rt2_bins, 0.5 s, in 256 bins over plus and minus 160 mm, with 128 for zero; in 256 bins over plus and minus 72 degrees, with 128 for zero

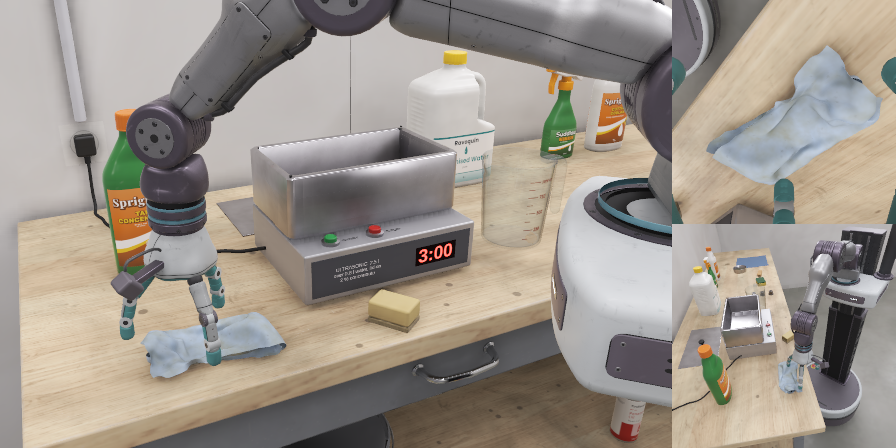R 529 60 72, 3 0 -100, 84 -54 3, 115, tips 0 -64 123, 55 32 123, -56 32 123. Camera 165 571 461, 31 -86 -40, -94 -34 -1

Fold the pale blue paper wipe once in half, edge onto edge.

0 128 110 122 128 128 126 62 128 138 128 120 123 128 137 124 128
